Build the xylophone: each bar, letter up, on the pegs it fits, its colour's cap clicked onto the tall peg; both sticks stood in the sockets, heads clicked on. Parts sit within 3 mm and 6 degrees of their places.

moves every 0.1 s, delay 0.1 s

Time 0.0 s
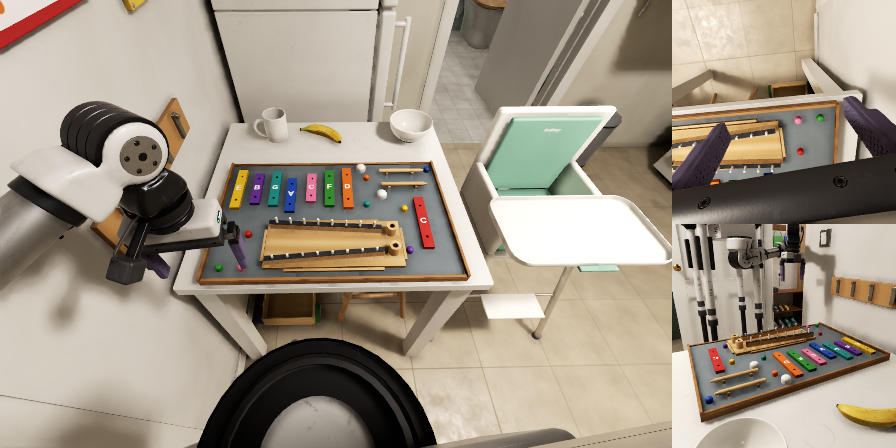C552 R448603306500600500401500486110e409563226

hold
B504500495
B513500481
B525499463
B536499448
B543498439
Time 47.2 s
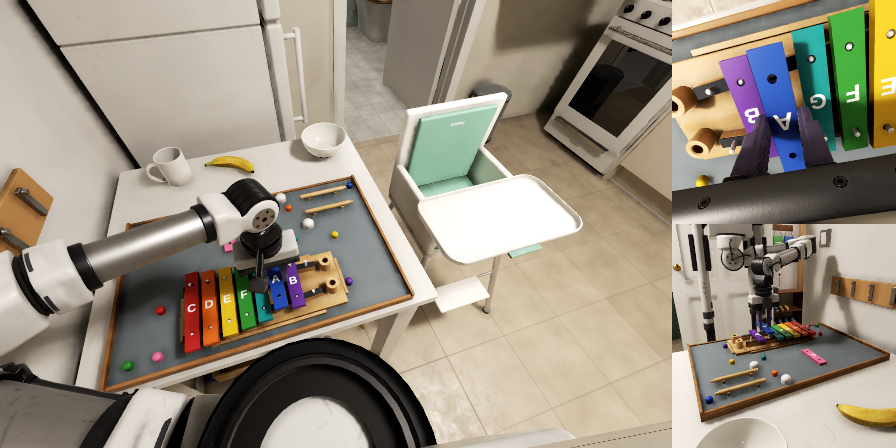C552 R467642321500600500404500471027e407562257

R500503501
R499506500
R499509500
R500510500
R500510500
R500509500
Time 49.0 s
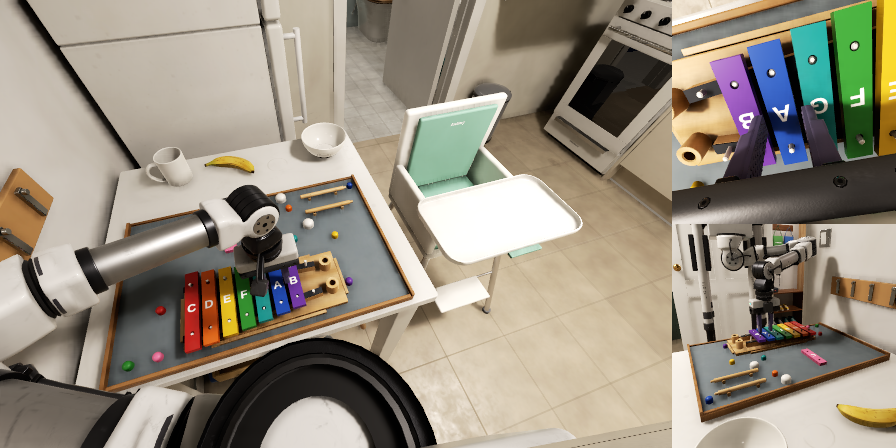C552 R466644323500600500404500470042e407564257

R469497534
R460503543
R455506549
R453508551
R454510549
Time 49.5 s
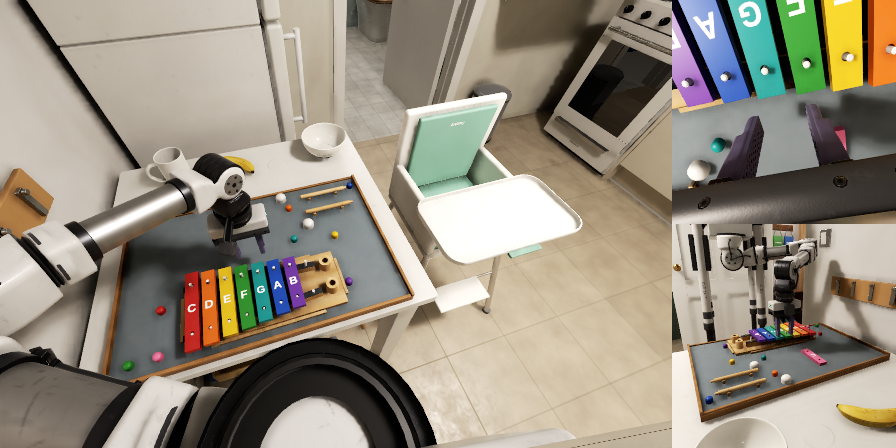C552 R448644342500600500404500470043e407566262

R456511547
R463512540
R474514529
R485512516
R494506507
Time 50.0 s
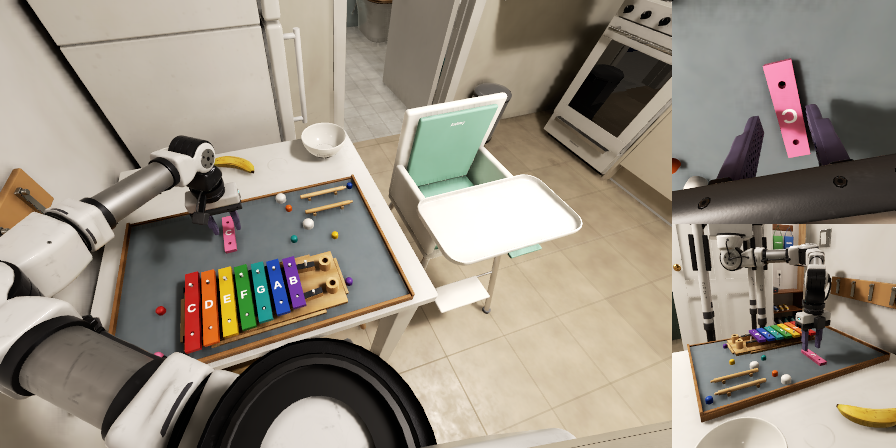C552 R430650362500600500405500470043e410572275

hold
R500500500500500500500
hold
hold
R500508501
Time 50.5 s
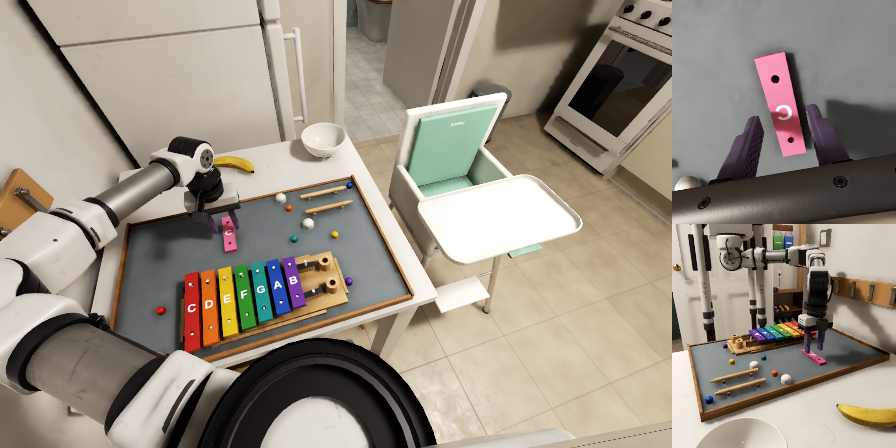C552 R429651363500600500404500470043e411573277

R500515501
R500515500
R500509500500500500460
R500503500500500500460
R500501500500500500460
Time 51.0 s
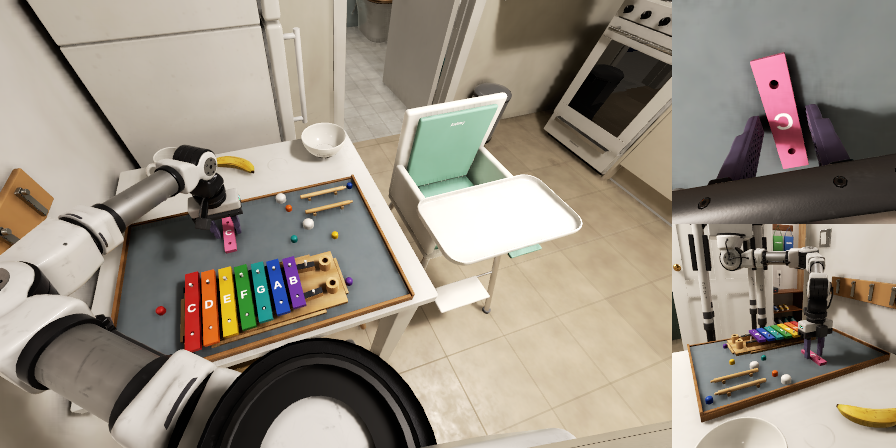C552 R429656364500600500404500470043e411576277

hold
R500500500500500500470
hold
R500498500
R500489500
R503477498
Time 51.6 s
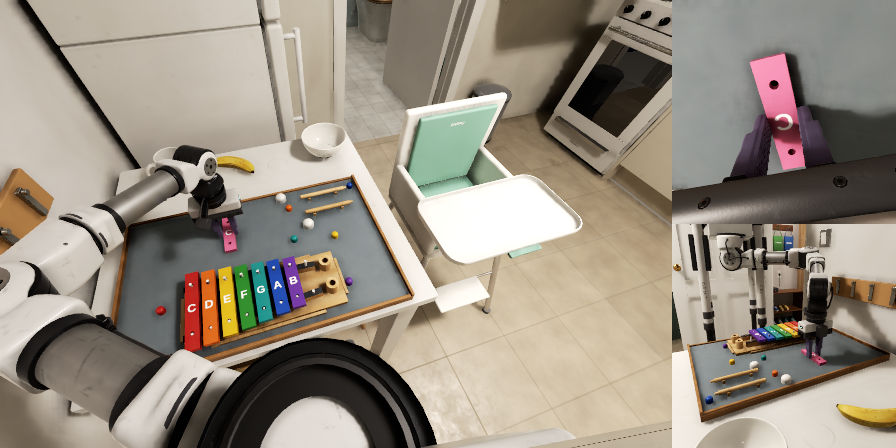C552 R429656363500600500404500470027e411576277

R516469490
R531468480
R543474472
R550483467500500500500
R554490465
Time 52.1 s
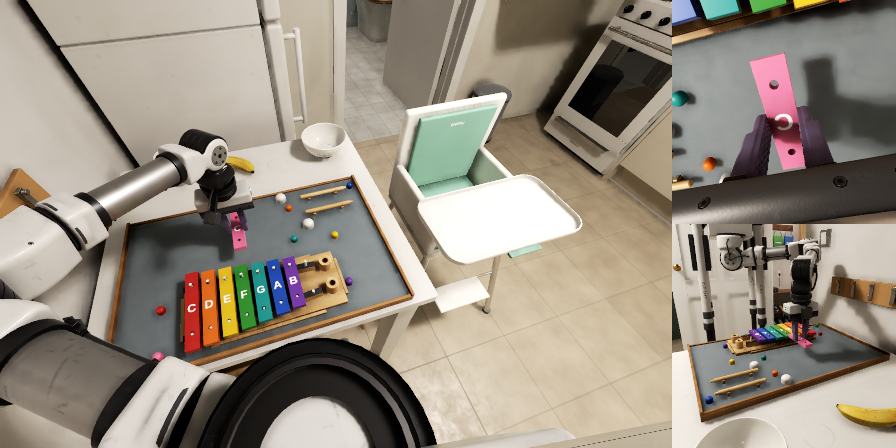C552 R443642354500600500404500470027e410567273

R555494464e499495494
R556496464
R555498464
R553500466
R548501469
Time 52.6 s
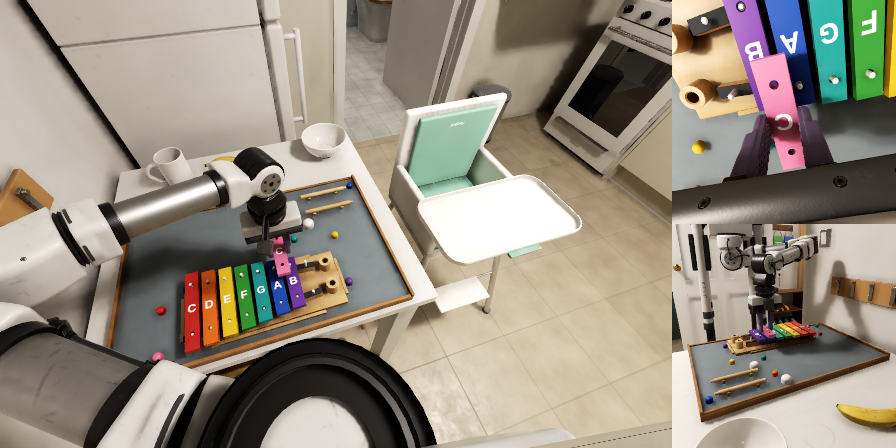C552 R470640335499600500404500470027e410563270

R537505476
R525507484
R512506493
R504503498
hold
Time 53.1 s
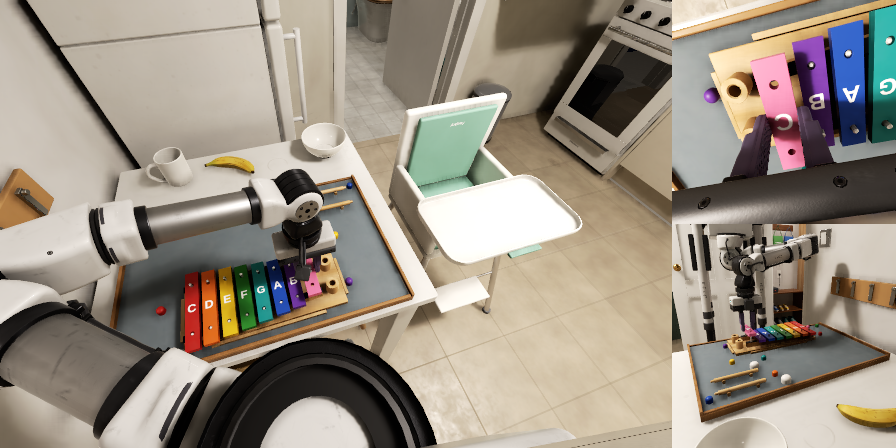C552 R484642326500600500404500470027e411563276

R500500500
hold
R500502500
R500505500
R500508500
R499510501
R500510500
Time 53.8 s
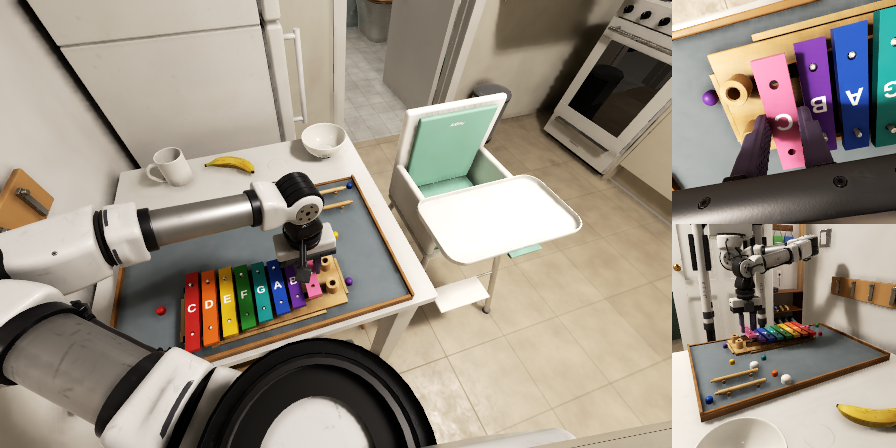C552 R484644326500600500404500470027e411565277

R500510500
hold
R500502500
hold
R500500500
R500500500500500500510
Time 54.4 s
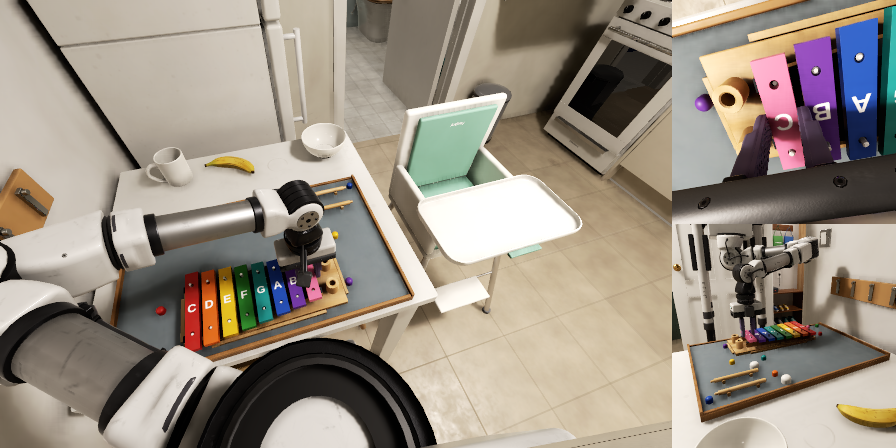C552 R484648326500600500404500470027e411566278

R500500500500500500508
hold
hold
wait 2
R500499500
R498492500
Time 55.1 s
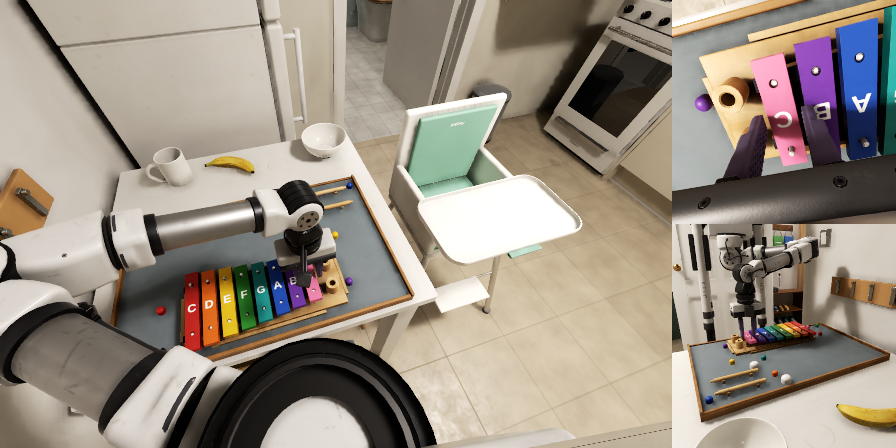C552 R484647326500600500404500470035e411566278

R494486499
R480486496500499500500
R464490493500498500500
R448495489500496500500
R438498487500494500500
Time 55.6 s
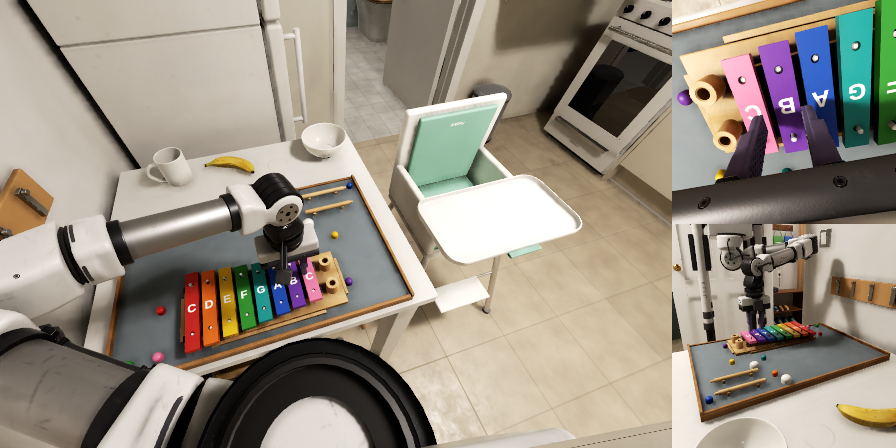C552 R474642324500600500405500469035e409563268

R434500487500493500500
R433501487500493500500e499502442
R432502486500493500500
R432502486500493500500
R433502486500493501500
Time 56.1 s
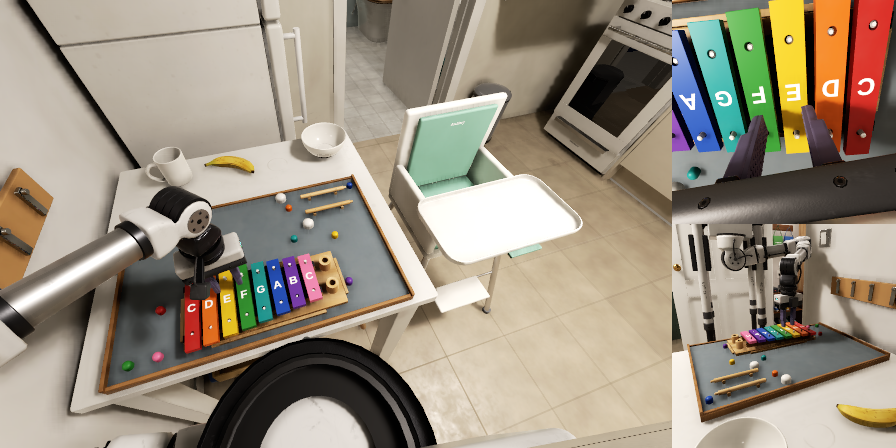C552 R439642318501600500410501457035e407562238

R434504486500493501500
R437508487499494501500
R443512489499495500500
R459516492500497500500
R476517495500498501500
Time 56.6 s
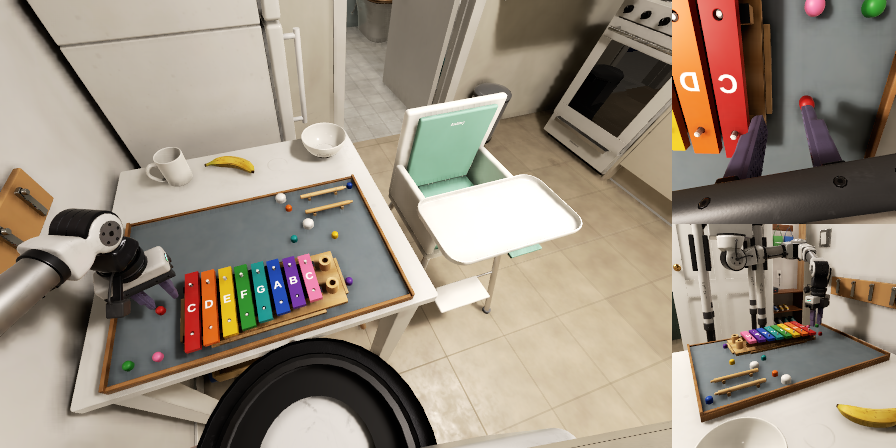C552 R407646312501600500415501448035e409564225

R490512498500499501500
hold
hold
hold
hold
R499512501
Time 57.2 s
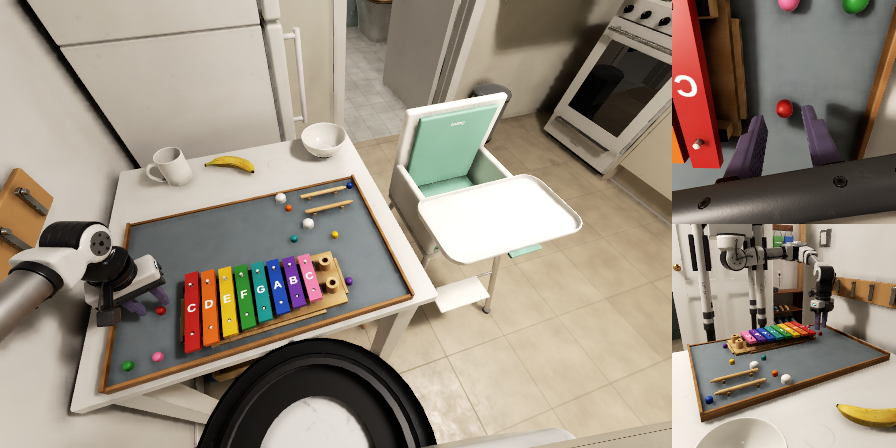C552 R403650311500600500415500447035e409567224

R499523501
R499521501
R500511501
R500504500
hold
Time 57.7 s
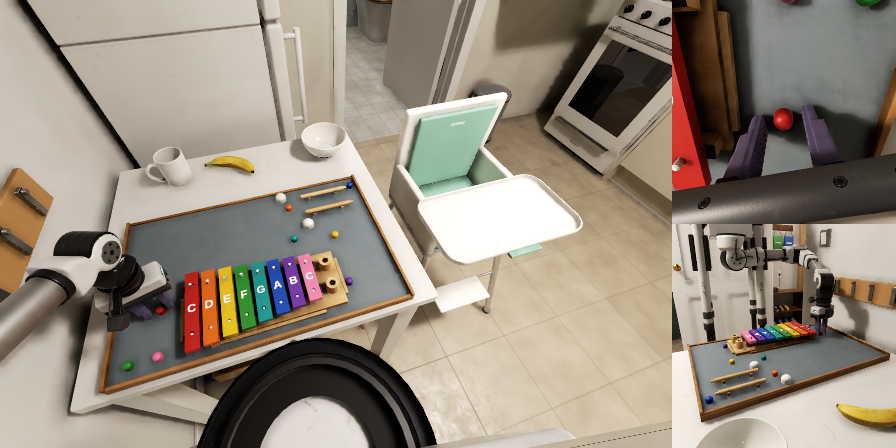C552 R403657311500600500415500447035e408571225

hold
R500500500500500500465
hold
hold
hold
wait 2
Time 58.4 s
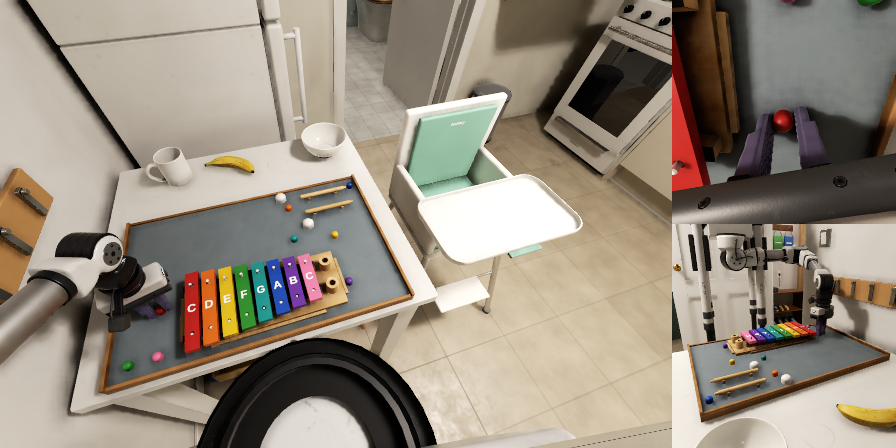C552 R403657311500600500415500447017e408571225

R501498500
R501490501
R503480502
R513471508
R524467514
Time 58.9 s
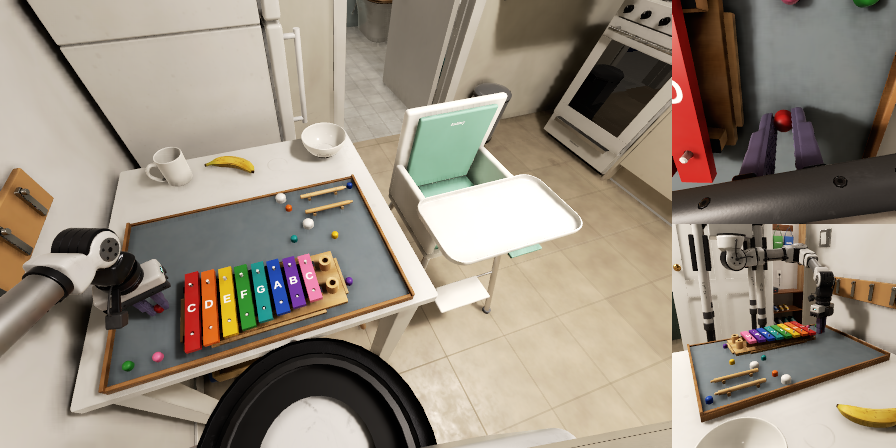C552 R403653312500600500415500447016e409569225

R532468519500500500500e499485514
R534473520e498489517
R528484516
R519495511
R509501506
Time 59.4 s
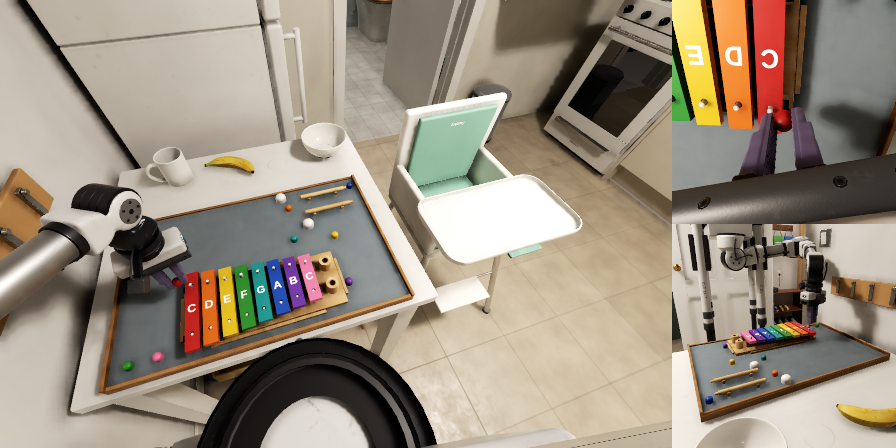C552 R418639320500600500416500446016e408562232

hold
hold
R500500500
R500501500
R500508500
R500514500
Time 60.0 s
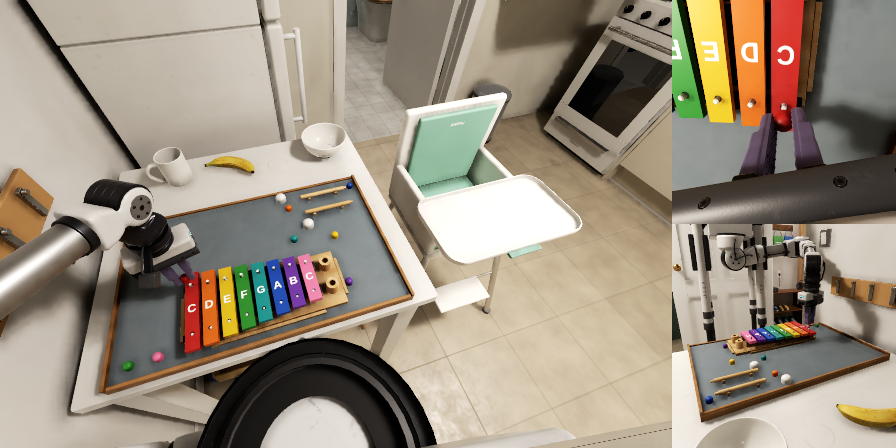C552 R420640321500600500416500446016e408562234

R500515500
R500511500
R499507500
R500505500
R500504500
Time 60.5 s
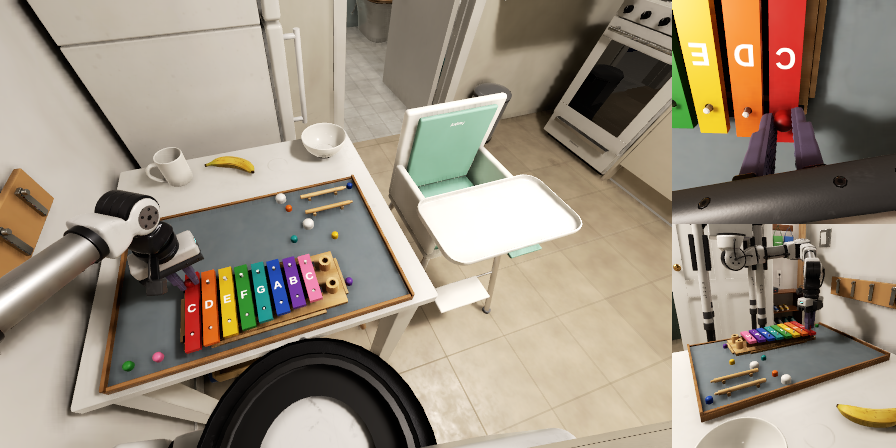C552 R420646321500600500415500447016e407565234

R500503500
hold
hold
R500504500
R500507500
R500507500
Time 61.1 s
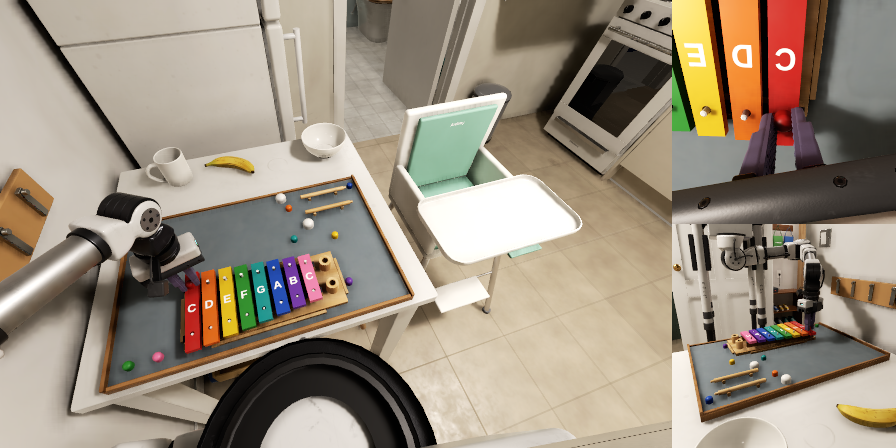C552 R420647321500600500415500447016e407566235

hold
hold
R500503500
R500501500500499500510
R500500500500499500508
R500500500500500500500
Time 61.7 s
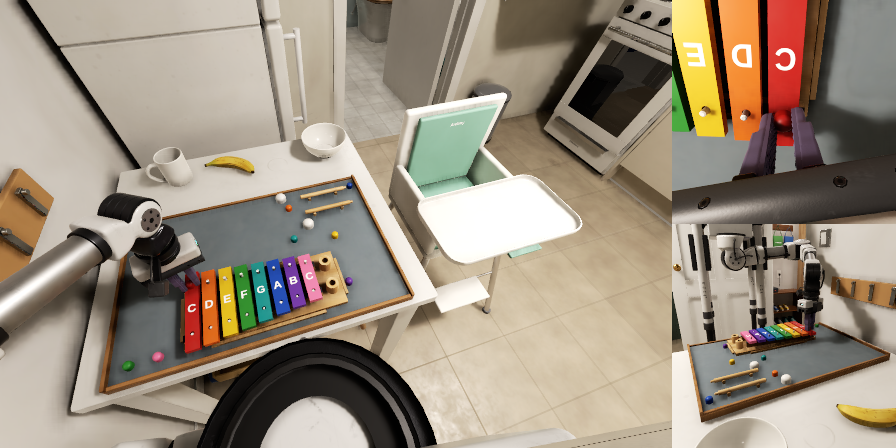C552 R420647321500600500416500446016e407566235

hold
hold
hold
R500499500500500500509
R500491500
R501483502
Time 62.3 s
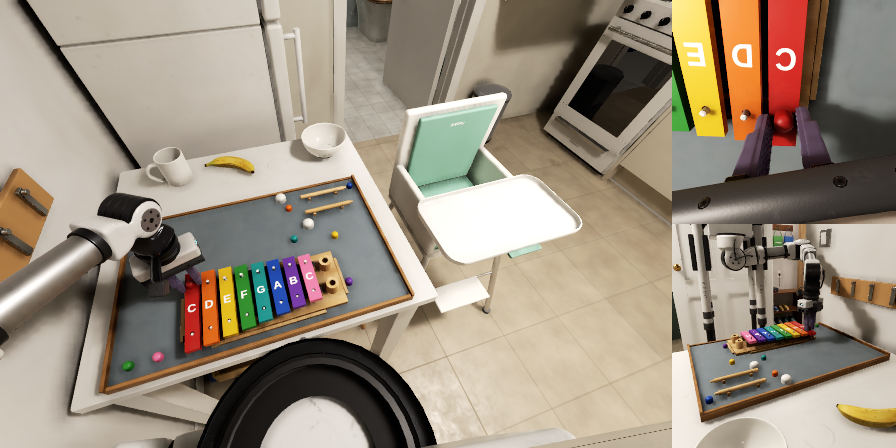C552 R420647321500600500416500446024e407566235

R508484510
R516490522
R525496536
R533500546
R538503552
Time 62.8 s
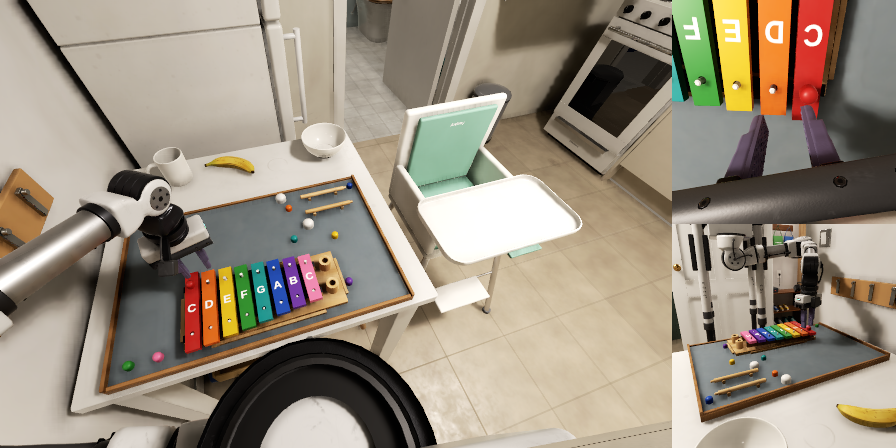C552 R426641330500600500416500446033e407563243

R539505555
R539506555
R539506555
R539506554
R539506554
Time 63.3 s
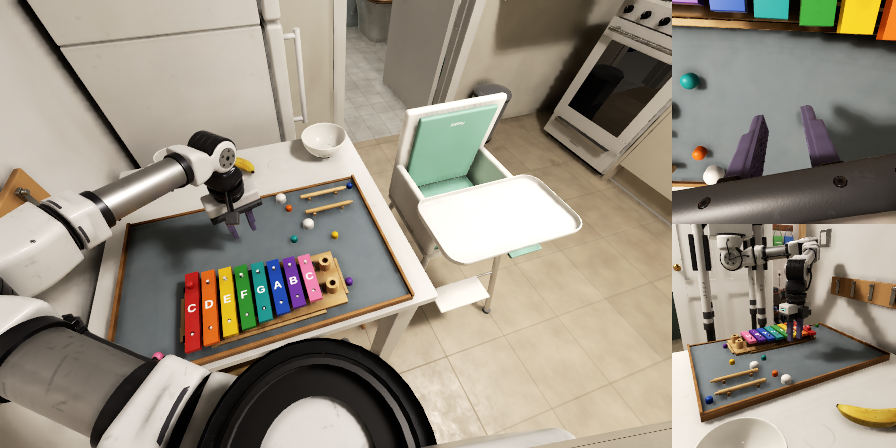C552 R446643357500600500416500446033e411566276

R537508552
R534510548
R525512536
R516512523
R506508511
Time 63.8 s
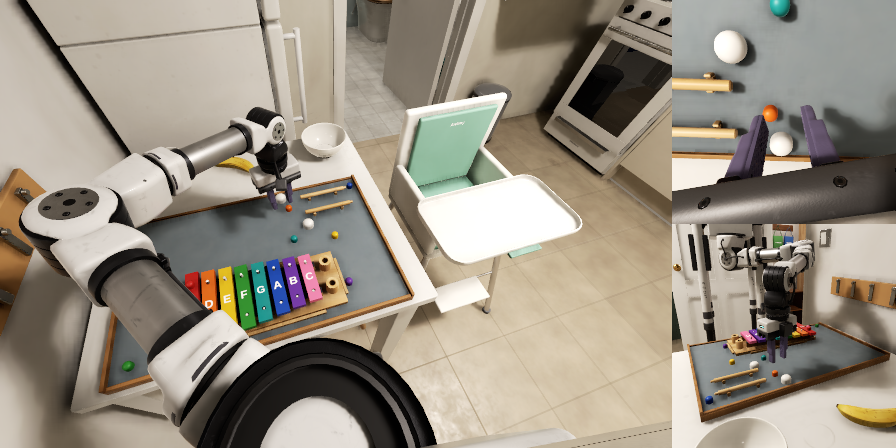C552 R465648382500600500416500446033e425572303

R502502504
hold
hold
R499512501500499500500
R500524501
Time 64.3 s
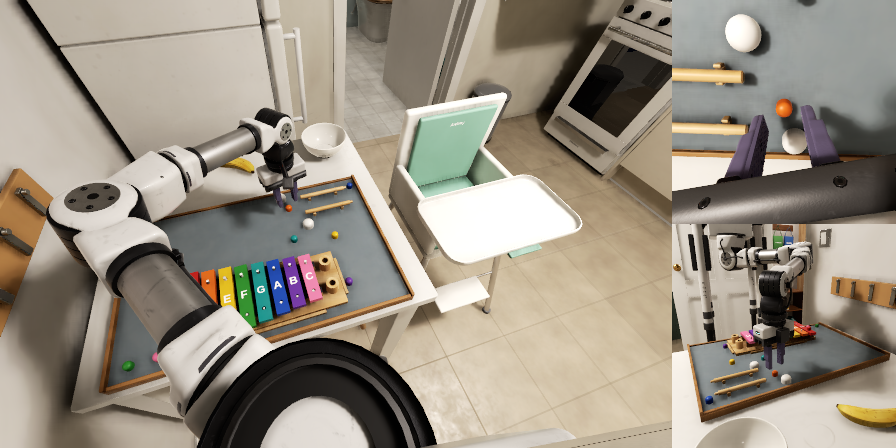C552 R466649385500600500416500446033e427573305

R501523500
R500512500500500501467
hold
hold
hold
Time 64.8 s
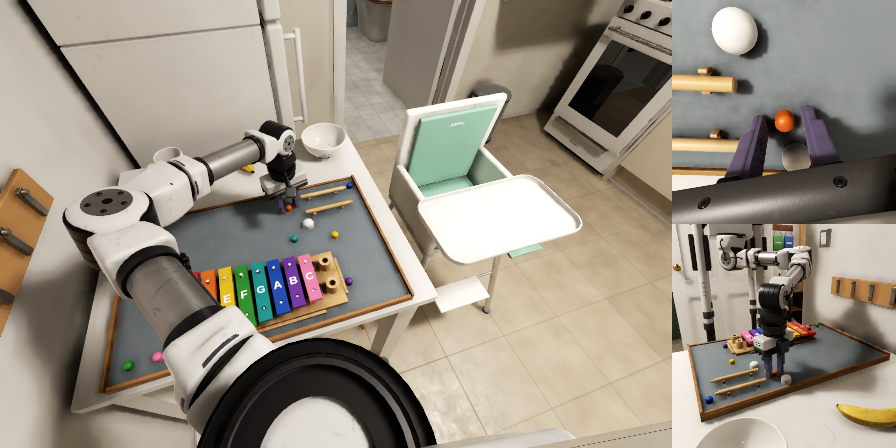C552 R467657385500600500416500445028e428577307

hold
hold
R500499500
R500492500
R498485498
R493482489
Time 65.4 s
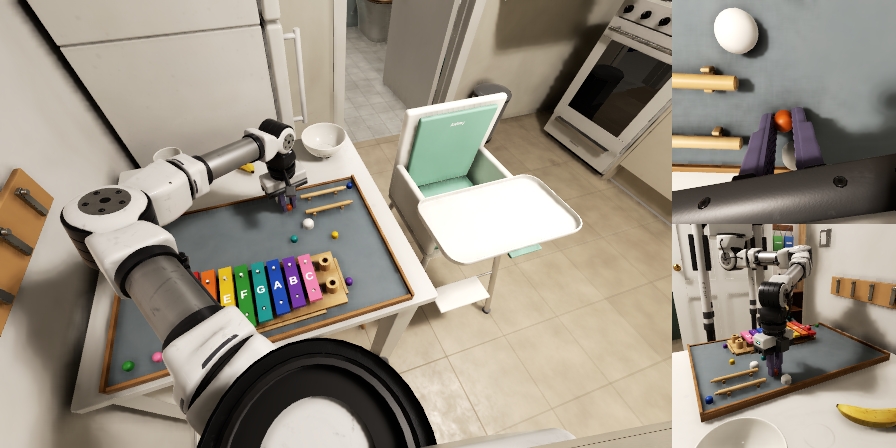C552 R467655385500600500416500445017e428577306

R486483478
R479484464
R473485455
R470486449
R469487448
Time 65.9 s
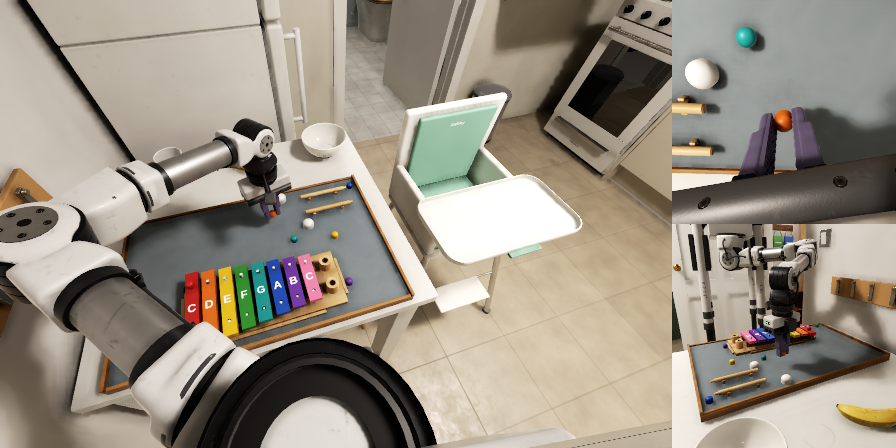C552 R457647369499600501416500445017e418570293

R469487447
R468488446499500499500e483492441
R468489446
R469489447
R471491450
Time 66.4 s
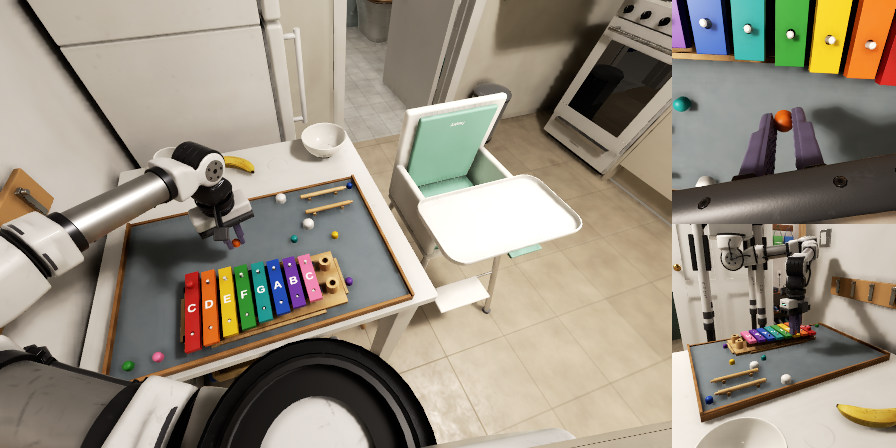C552 R440640342500600500416500445017e408564262

R473494454
R479500465
R486504477
R493504489
R498502496
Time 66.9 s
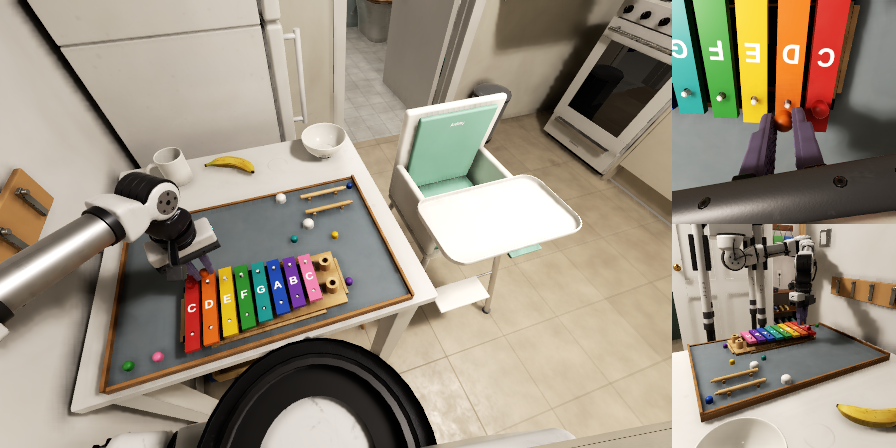C552 R429639323500600500416500445017e407561238

hold
hold
R500507501
R499514501
R500515501
